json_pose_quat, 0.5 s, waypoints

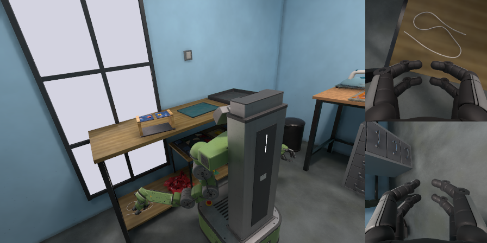R 53 -691 332, -52 -46 -72, 8 81 -58, 22, tips 18 -19 147, 18 19 146, -18 19 146, -18 -19 146. L 435 561 202, 43 11 -89, 25 -97 0, 15, tips 18 16 130, 18 -15 131, -18 -15 130, -18 15 131. Base. Camera -618 643 1290, 83 -42 -38, -49 -87 -11
{"right": {"position": [0.053, -0.691, 0.332], "rotation": [0.245, -0.121, -0.919, 0.285], "gripper": 0.022, "thumb": [0.018, -0.019, 0.147], "index": [0.018, 0.019, 0.146], "middle": [-0.018, 0.019, 0.146], "ring": [-0.018, -0.019, 0.146]}, "left": {"position": [0.435, 0.561, 0.202], "rotation": [0.027, -0.966, -0.122, -0.228], "gripper": 0.015, "thumb": [0.018, 0.016, 0.130], "index": [0.018, -0.015, 0.131], "middle": [-0.018, -0.015, 0.130], "ring": [-0.018, 0.015, 0.131]}, "base": [0.000, 0.000, 0.000]}

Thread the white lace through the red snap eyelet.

{"right": {"index": [0.018, 0.019, 0.147], "middle": [-0.018, 0.019, 0.147], "ring": [-0.018, -0.019, 0.147]}, "left": {"position": [0.516, 0.606, 0.168], "rotation": [0.119, -0.876, -0.384, -0.267], "middle": [-0.018, -0.016, 0.131]}}
